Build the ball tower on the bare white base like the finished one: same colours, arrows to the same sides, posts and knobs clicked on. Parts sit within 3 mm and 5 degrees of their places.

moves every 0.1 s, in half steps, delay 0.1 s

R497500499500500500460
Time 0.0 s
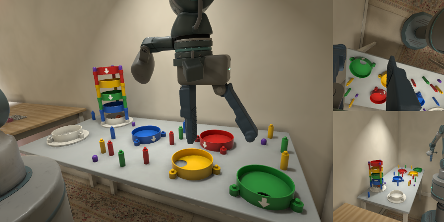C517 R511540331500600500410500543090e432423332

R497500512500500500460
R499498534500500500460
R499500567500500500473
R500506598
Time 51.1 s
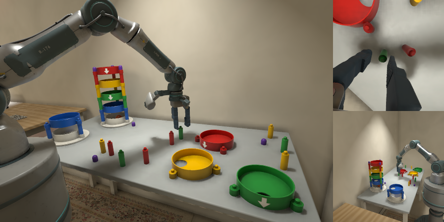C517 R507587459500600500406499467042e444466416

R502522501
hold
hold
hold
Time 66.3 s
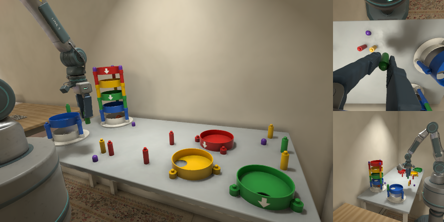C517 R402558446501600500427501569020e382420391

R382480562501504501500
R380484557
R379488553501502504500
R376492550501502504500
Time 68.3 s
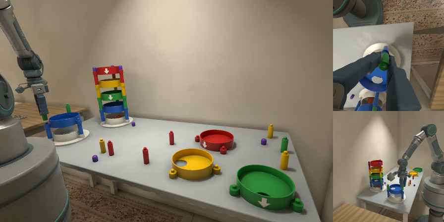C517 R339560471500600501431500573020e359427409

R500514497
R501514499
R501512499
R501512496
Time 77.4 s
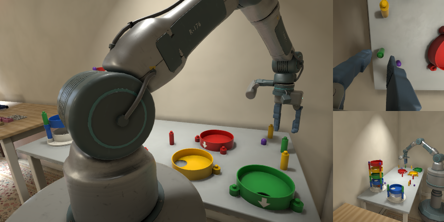C517 R606577418499600500424499565042e537461370

hold
hold
hold
R500502497
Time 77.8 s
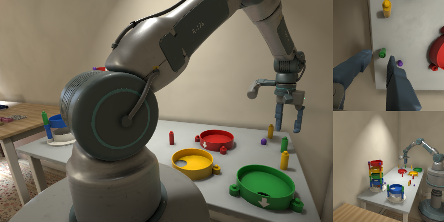C517 R607576417499600500424499565042e539461370

hold
hold
R496512501
R497528503
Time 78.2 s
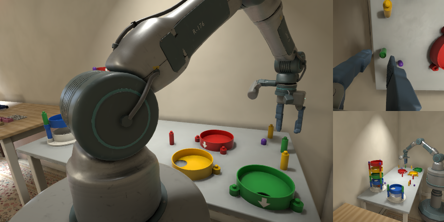C517 R607577417499600500424499565042e539461370

R500542500
R502546496499500498500
R502548493
R502548493
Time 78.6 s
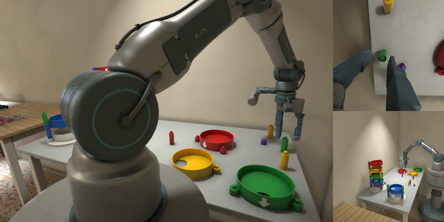C517 R608585417500600500424500565042e541466371

R500538494
R500526497502500499500
R499512498
hold
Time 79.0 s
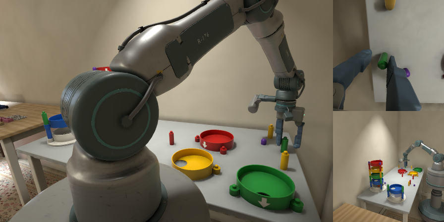C517 R608592416500600500424500565042e543470372

R497500500
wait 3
R496500498
hold
R496498498
hold
hold
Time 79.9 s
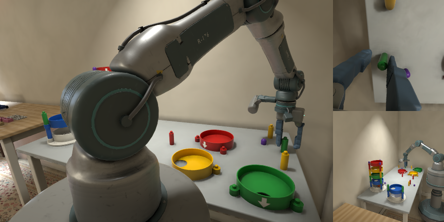C517 R608592416500600500424500565042e543470372

hold
R499500498500500500460
R499500498500500500460
R497500500500500500460
R496500498500500500460
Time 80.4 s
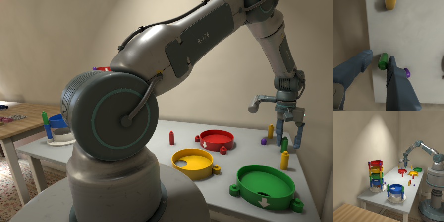C517 R608592416500600500424500565032e544470372

hold
hold
R496492501
R491478502
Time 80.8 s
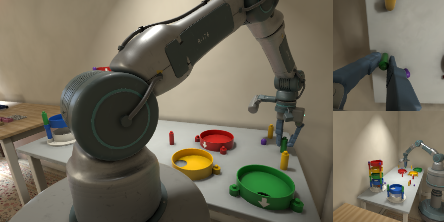C517 R608592416500600500424500565020e544470372

R468464506
R435458514
R405458524499498498500
R384460531
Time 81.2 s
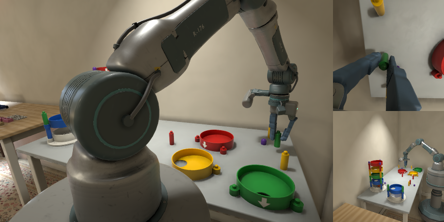C517 R600585418500600500424500565020e539463372

R378464533498496501500
R376468533
R374472533500498503500
R373474533
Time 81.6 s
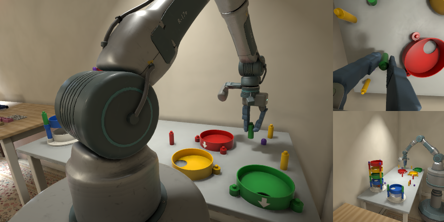C517 R575577425501600500423501563020e524451374

R373476533501498502500
R373478533
R373478533500498503500
R374478534500498503500
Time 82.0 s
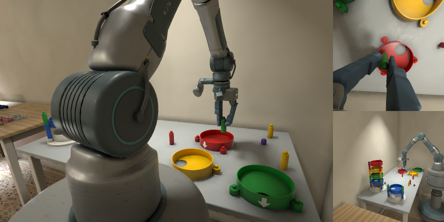C517 R549572432501600500422501562020e510443375

R372480535501496502500
R372480534
R372482534498498501500
R373482534498498501500
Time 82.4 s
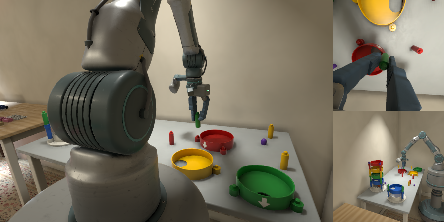C517 R523568439501600500421501561020e496438376

R374484535
R374482534501498502500
R372482535
R372484535500496503500
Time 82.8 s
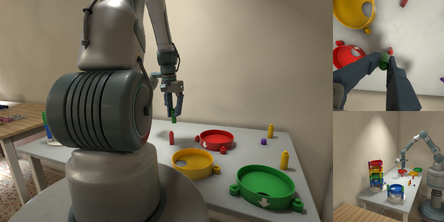C517 R498564446501600500420501560020e483436378

R372486535
R373486535
R371486536501498502500
R372486534
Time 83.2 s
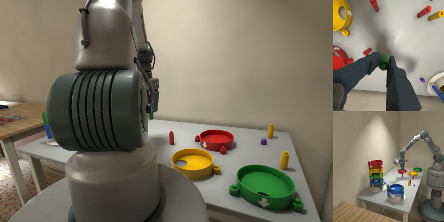C517 R472560453501600499419501558020e471437380

R372488534501498502500
R373488535501498502500
R373490535501496502500
R371490536
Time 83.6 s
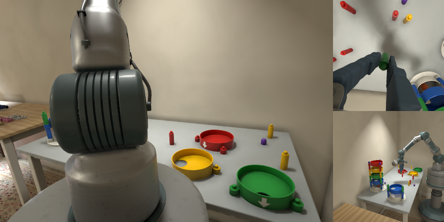C517 R446557460501600500418501557020e459440383

R371492535
R371492534501498502500
R373494533
R372496535501496502500
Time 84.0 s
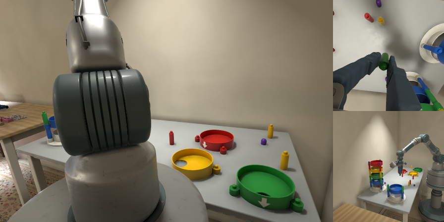C517 R419555467501600500417501556020e447448388

R372498535
R373500536
R377504534501498502500
R385510532
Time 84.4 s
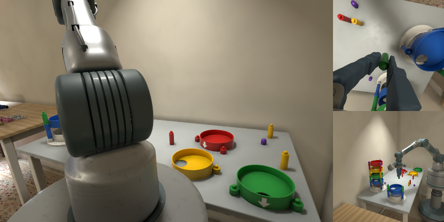C517 R393554474501600500416501554020e434461394

R406516527501498502500
R436522519
R465520512
R484510505
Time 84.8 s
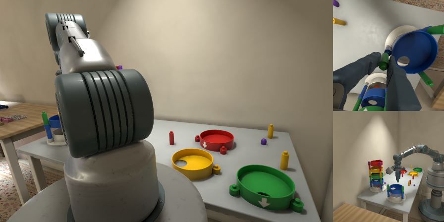C517 R377558478500600500415501553020e423478399

hold
hold
hold
R497506502
R498510504
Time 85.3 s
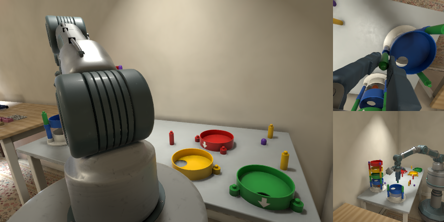C517 R376558479500600500415500553020e422480400

R498512504
R496514505
R497514502
R497514502
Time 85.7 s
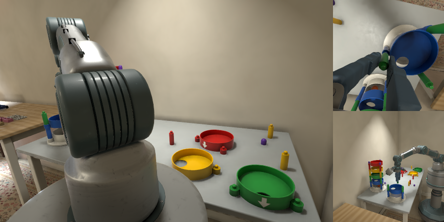C517 R376560479500600500415500553020e422481400

R497512502
R497514502
R496514500
R496514500
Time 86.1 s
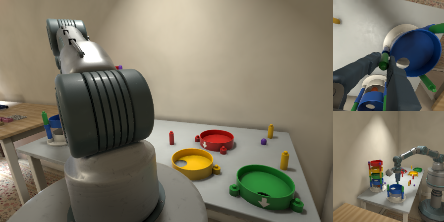C517 R376563479500600500415500553020e422482401

R497512499
R497514499
R497512499
R497514502
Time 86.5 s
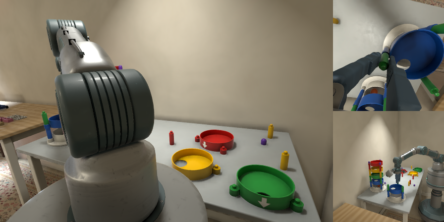C517 R376565479500600500415500553020e422482401

R497518502
R497522502
R497528502
R497532502
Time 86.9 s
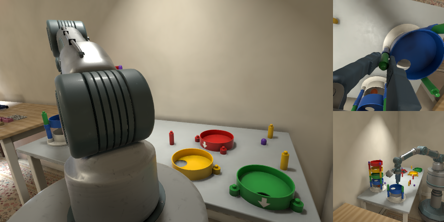C517 R376565479500600500415500553020e422483401

R497538502
R497542502
R495504503
R497504502
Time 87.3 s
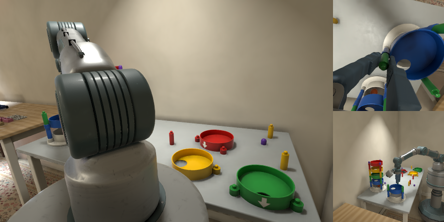C517 R376565479500600500415500553020e421484401

hold
hold
hold
hold
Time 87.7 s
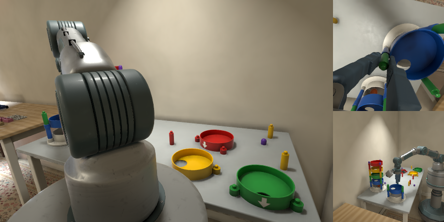C517 R376565479500600500415500553020e422483401

R497504499500500500522
hold
hold
hold
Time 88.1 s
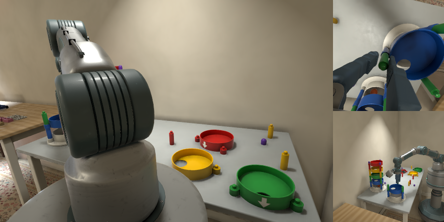C517 R376565479500600500415500553036e422482401

R498502501
R497486502
R495464503
R495438503
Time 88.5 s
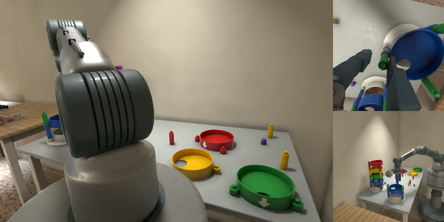C517 R376564479500600500415500553042e422482401

R496426500
R512438492498504501500
R539460479497510499500
R573476466499516498500
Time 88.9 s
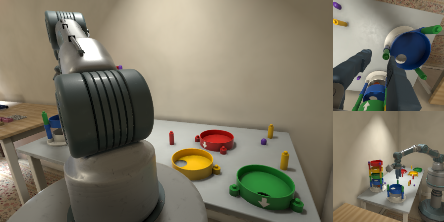C517 R378551478499600500416500555042e423477399

R597486450500522500500
R611496441500524500500
R616502437499524498500
R614508435499524499500
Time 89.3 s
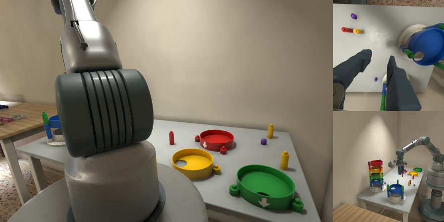C517 R399548468499600500426499567042e435455390

R613510435499524499500
R612512433499524499500
R613514433497524497500
R613514431497524498500
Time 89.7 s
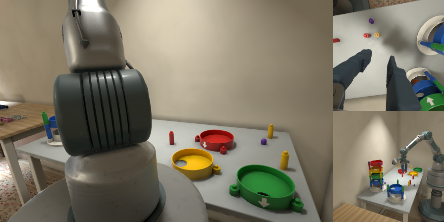C517 R423549454498600501439498579042e448440379

R610516431498524496500
R609516428499524497500
R608516427499522497500
R608516426498524499500
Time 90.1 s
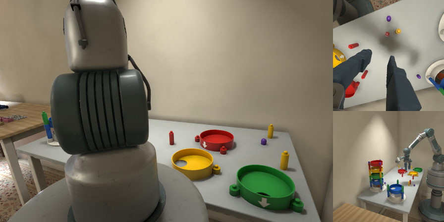C517 R446552440499600501453499588042e459430369

R606518427498524499500
R606520426499524497500
R605520426497524497500
R605520425497524497500
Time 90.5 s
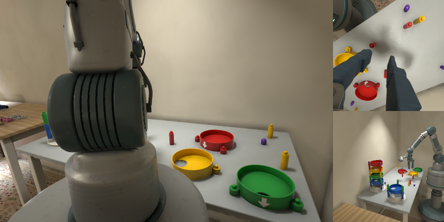C517 R469555425498600501469499595042e469425359

R605520423499524498500
R603522420499522498500
R603522420499522496500
R601522420499524496500
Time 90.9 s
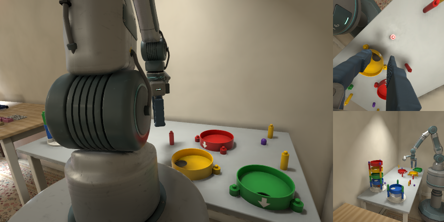C517 R491559408498600500486499599042e476422351

R601522418498524498500
R601524416498524498500
R599526416498524496500
R598526415498524496500
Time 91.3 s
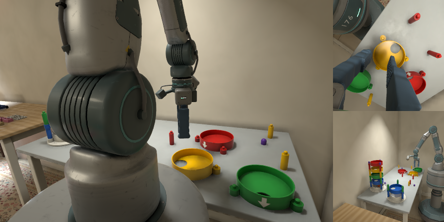C517 R512563391498600501504499600042e484421345

R596526415498524496500
R597528414498524496500
R597530411497524496500
R596532411498522498500
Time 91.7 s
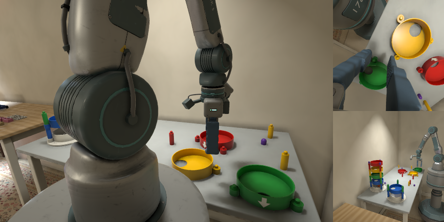C517 R532569374499600501521499598042e493422342

R593534411498522499500
R587538414497522497500
R581542422497522497500
R561542440497518497500
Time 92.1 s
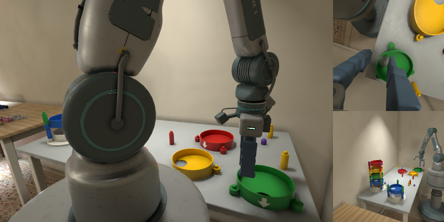C517 R550576356499600501537499593042e507425338

R540538461497512497500
R518524481
R506512495499502498500
hold
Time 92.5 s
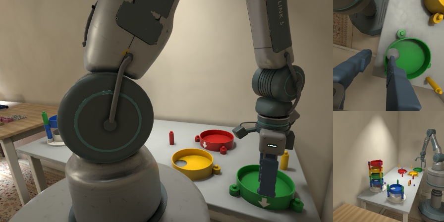C517 R558582349499600500544500590042e518430336

hold
hold
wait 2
R498502501
hold
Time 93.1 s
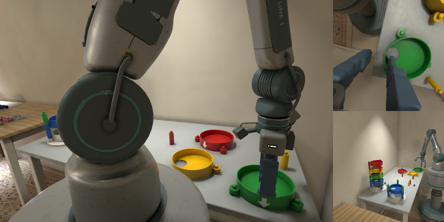C517 R558582349499600500544500590042e519430336

hold
hold
R496520500
R495540498499500498500
R493556495
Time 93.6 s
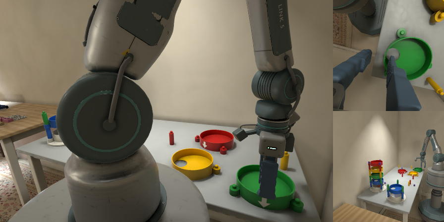C517 R558584349499600500544500590042e520431337

R492556493
R494548492
R496534496
R496518497
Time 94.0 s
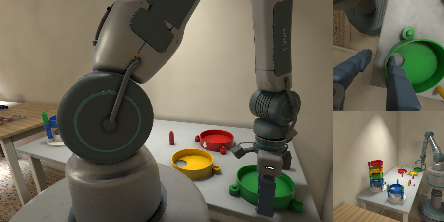C517 R557595347500600500544500590042e529437340

hold
hold
hold
R497500499500500500460
R497500499500500500460
